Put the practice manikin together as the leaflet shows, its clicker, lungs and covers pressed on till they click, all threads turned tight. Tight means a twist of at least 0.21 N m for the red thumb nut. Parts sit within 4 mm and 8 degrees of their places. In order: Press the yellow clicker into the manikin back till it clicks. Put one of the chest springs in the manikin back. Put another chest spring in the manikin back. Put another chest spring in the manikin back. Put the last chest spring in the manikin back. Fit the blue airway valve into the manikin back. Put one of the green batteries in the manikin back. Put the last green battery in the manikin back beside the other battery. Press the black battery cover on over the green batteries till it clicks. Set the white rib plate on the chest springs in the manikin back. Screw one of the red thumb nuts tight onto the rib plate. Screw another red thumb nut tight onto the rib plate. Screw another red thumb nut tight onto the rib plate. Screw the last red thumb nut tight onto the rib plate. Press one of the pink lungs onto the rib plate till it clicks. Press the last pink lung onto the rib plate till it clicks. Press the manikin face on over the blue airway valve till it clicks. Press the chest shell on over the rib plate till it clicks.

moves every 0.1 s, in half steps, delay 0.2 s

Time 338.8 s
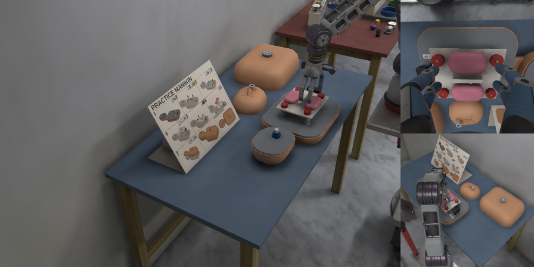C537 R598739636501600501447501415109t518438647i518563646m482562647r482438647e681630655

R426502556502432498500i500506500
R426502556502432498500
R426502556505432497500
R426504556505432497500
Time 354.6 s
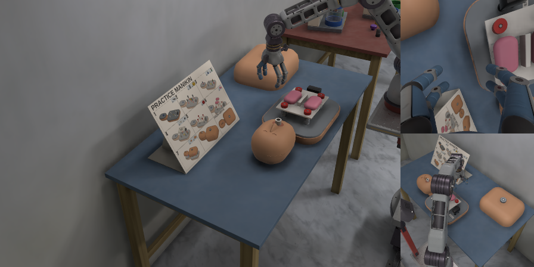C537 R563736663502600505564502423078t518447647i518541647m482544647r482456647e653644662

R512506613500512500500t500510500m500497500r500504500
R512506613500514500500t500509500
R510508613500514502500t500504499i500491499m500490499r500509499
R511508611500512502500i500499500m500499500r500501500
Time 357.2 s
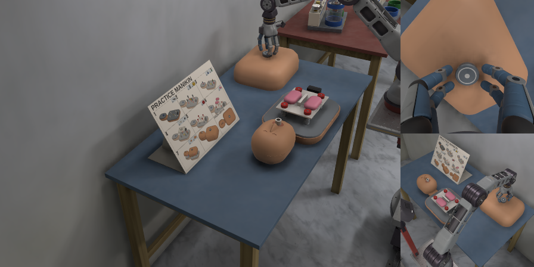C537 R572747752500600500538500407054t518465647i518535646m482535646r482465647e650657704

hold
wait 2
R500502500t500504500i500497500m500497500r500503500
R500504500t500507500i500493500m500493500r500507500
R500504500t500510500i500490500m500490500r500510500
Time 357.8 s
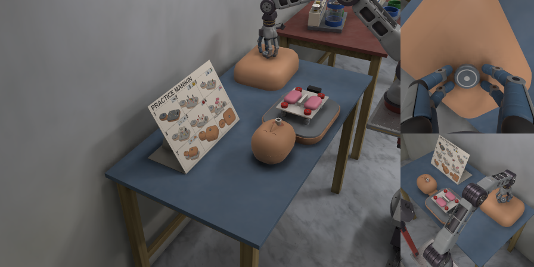C537 R572749752500600500538500407054t518465647i518535646m482535646r482465647e649658704

Rt500506500i500488500m500488500r500512500
Ri500495500m500495500r500505500
Rt500503499i500499499m500499499r500502499
Rt500515495i500483494m500482494r500518494
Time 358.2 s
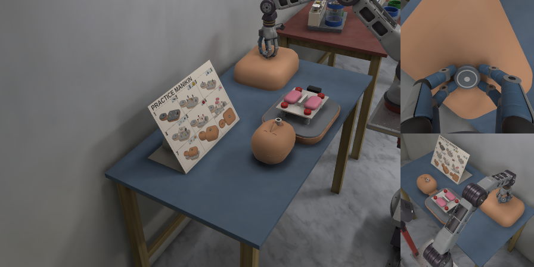C537 R572750752500600500538500407038t518473647i518527647m482527647r482473647e649658705

Rt500526489i500466485m500466485r500535485
R500500500t500533485i500457478m500456477r500544477
hold
Rt500530486i500458478
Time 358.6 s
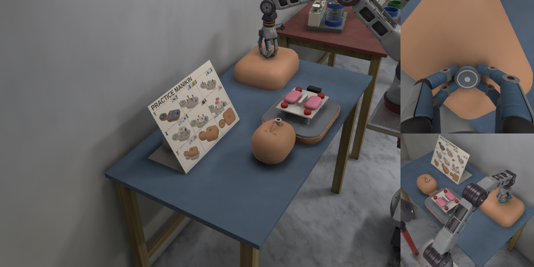C537 R572750752500600500538500407033t519476646i518525646m482525646r482475646e649658705

hold
R500490500t499529486
R500478500
R500456500
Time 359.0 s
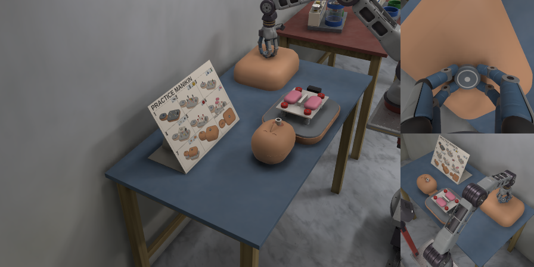C537 R572750752500600500538500407031t520477646i518525646m482524646r482476646e649658705

R500438498
R502414492
R504402482
R508404465500502500500
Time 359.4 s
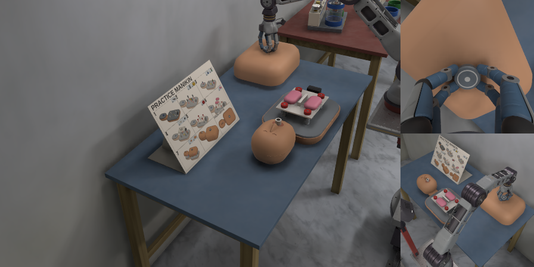C537 R572741752500600500538500407031t520477646i518525646m482524646r482476646e651656704

R512416447
R515432430
R518446416
R521462406500502500500
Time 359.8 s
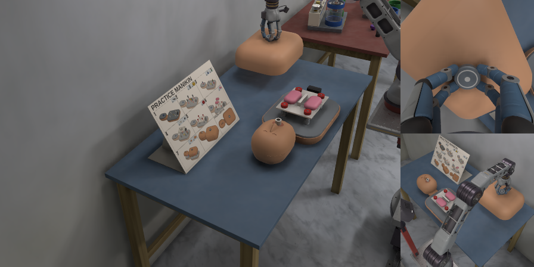C537 R573723744500600500537500407031t520477646i518525646m482524646r482476646e655650698

R521474402
R521486402
R519492402498502500500
R522494400
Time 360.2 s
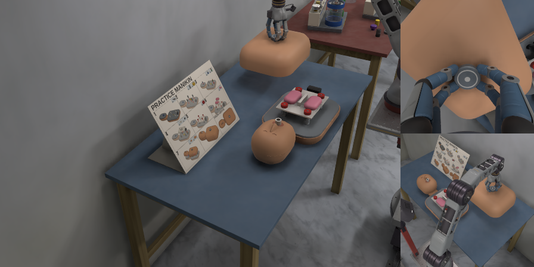C537 R577716725500600501536501407031t520477646i518525646m482524646r482476646e663641688

R522492400
R522492400
R520494400500502500500
R520494400
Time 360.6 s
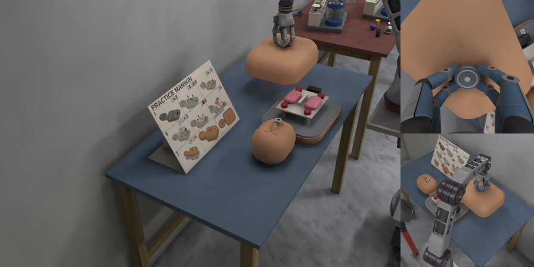C537 R582715704500600500535500406031t519477646i518525646m482524646r482476646e671635678

R522492400
R522492400498502500500t498529487i501458478m501458478r501541478
R522494400i501458478m501458478r501541478
R519494402i501458478m501458478r501541478
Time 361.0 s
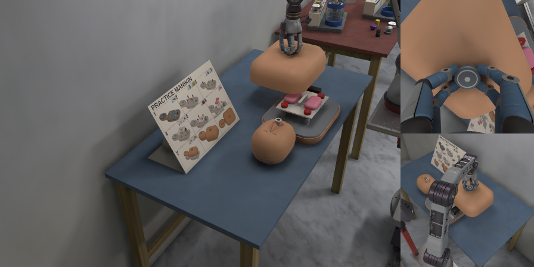C537 R586714684500600501534501406031t519477646i518525646m482524646r482476646e678631670

R520494400i501458478m501458478r501541478
R520494400i501458478m501458478r501541478
R522498400498502500500i502458478m502458478r502541478
R521500404i502458478m502458478r502541478
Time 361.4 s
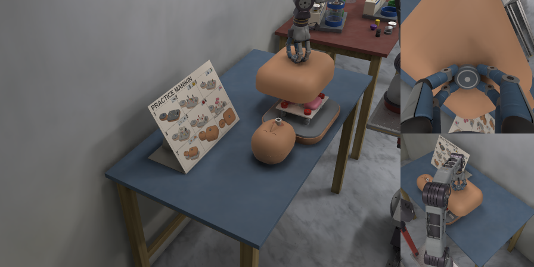C537 R590713663500600501533500406032t519477646i518525646m482524646r482476646e683629664

R518504410i502458478m502458478r502541478
R513510431i502458478m502458478r502541478
R510512455i502458478m502458478r502541477
R505508479i502458478m502458478r502541477
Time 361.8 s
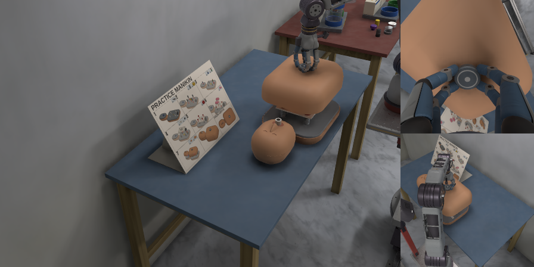C537 R594714644500600500533500405032t519477646i518525646m482524646r482476646e686628659

R502502492i502458478m502458478r502541478
Ri502458478m502458478r502541478
Ri502458478m502458478r502541478
Ri502458478m502458478r502541478
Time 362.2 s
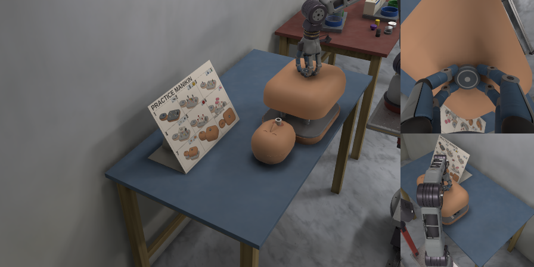C537 R595716640500600500533500405032t519477646i518525646m482524646r482476646e685628658

Ri502458478m502458478r502541478
Ri502458478m502458478r502541478
Ri502458478m502458478r502541478
R500498500i502458477m502458477r502541477
R496502499i502458477m502458477r502541477
R492508498502498498500i502458477m502458477r502541477
R492522498i502458477m502458477r502541477
R496534499i502458477m502458477r502541477
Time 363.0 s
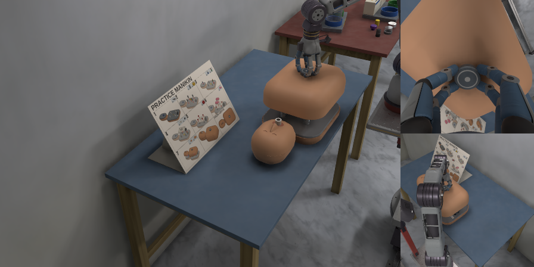C537 R595717640500600500533500405032t519477646i518525646m482524646r482476646e685628658

R500546500i502458477m502458477r502541477
R500554500i502458477m502458477r502541477
R500556500t499528487i502458477m502458477r502541477
R500554500500498500500i502458477m502458477r502541477
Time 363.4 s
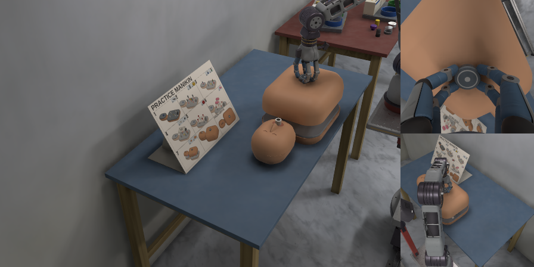C537 R594725640501600501533500406032t519477646i518525646m482524646r482476646e682629657

R500548500i502458477m502458477r502541477
R500540500i502458477m502458477r502541477
R500528500i502458477m502458477r502541477
R500518500i502458477m502458477r502541477
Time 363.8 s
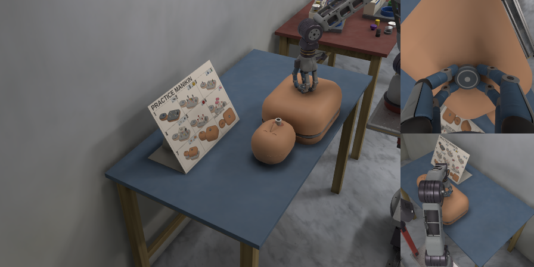C537 R594736640501600501534501406032t519477646i518525646m482524646r482476646e678631656

R500508500i502458477m502458477r502541477
Ri503458478m503458477r503541477
Ri503458478m503458477r503541477
Ri503458478m503458477r503541477
R498502502t498528487i503458478m503458477r503541477
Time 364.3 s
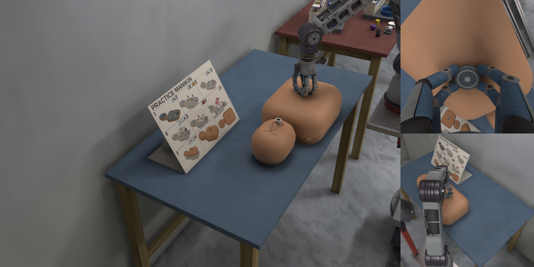C537 R594739640501600501534500406032t519477646i518525646m482524646r482476646e676632656

R498508502i503458478m503458477r503541477
R498516500i503458478m503458477r503541477
R498522500500500500500i503458478m503458478r503541478
R498528502t500530486m500459478
R498534502
R496540501
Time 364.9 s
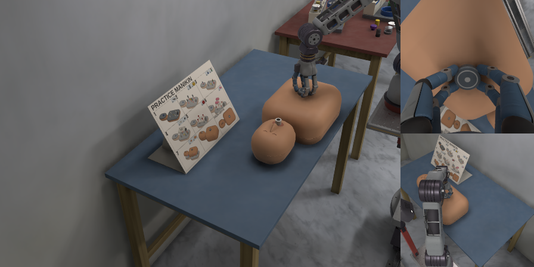C537 R594740640501600500534500406032t519477646i518525645m482524645r482477645e676632656

hold
R498540502
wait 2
R498528500
R498518500
R498508500
R498498500
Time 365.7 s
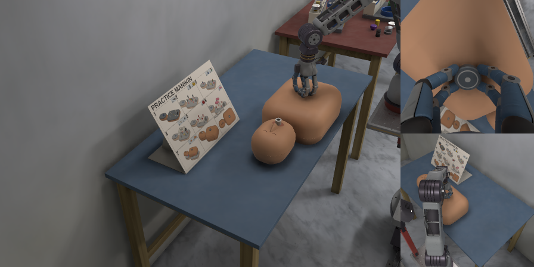C537 R594740640501600500535500406031t520478645i518525645m482524645r482477645e676632656

R498494500
R498492500
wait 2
R498496500t499515495i500477492m500477492r500522492
R498498500t500500499i500499500m500499500r500501500
Rt500499500i500501500m500501500r500499500
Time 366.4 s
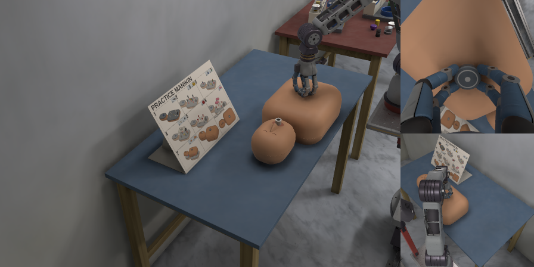C537 R594740640501600501534500406032t520477646i518526646m482525645r482476646e676632656

R498496500
R500480500t500501500
R500456500t500500499i500499500m500500499r500500499
R500424500t500496500i500503500m500504500r500496500
R500404500t499490501i500508501m500509501r500491501
R502396500t499487501i500512501m500512501r500487501
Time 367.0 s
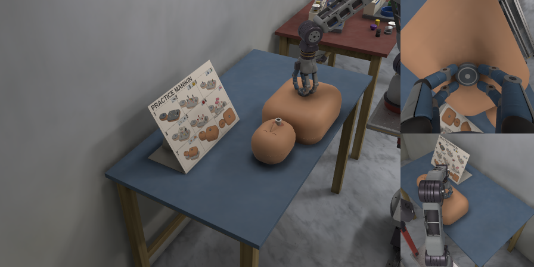C537 R594736640501600501534500406036t520476646i518527646m482526645r482475646e678631656

R502402500t499487501i500513501m500513501r500486501
R500422500t499487500i500513500m500513500r500487500
R500446500t499488500i500513500m500513500r500487500
R500474500t499488500i500513500m500513500r500488500
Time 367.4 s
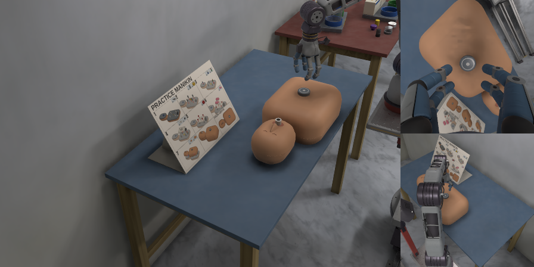C537 R594716640501600501534500406059t519463646i518538647m482537646r482463647e684628658

Rt500488500i500512500m500512500r500488500
Rt500490500i500510500m500510500r500490500
Ri500505500m500505500
hold
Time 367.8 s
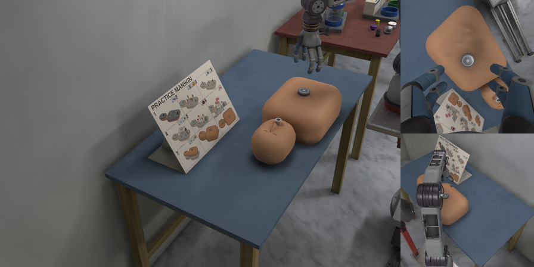C537 R594708640501600501534500406089t518448647i518553647m482553647r482449647e686628658

Rm500501500
hold
hold
hold
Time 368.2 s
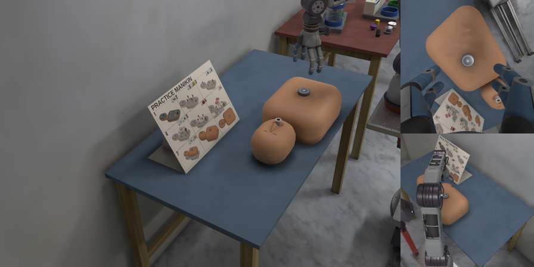C537 R594708640501600501534500406100t518442647i518558647m482557647r482443647e686628658

hold
hold
hold
hold
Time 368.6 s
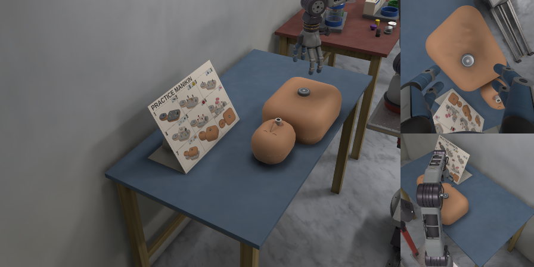C537 R594708640501600501534500406100t518442647i518558647m482558647r482443647e686628658

hold
hold
hold
hold
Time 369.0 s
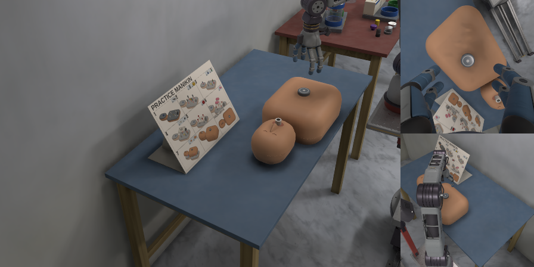C537 R594708640501600501534500406100t518442647i518558647m482558647r482443647e686628658

done
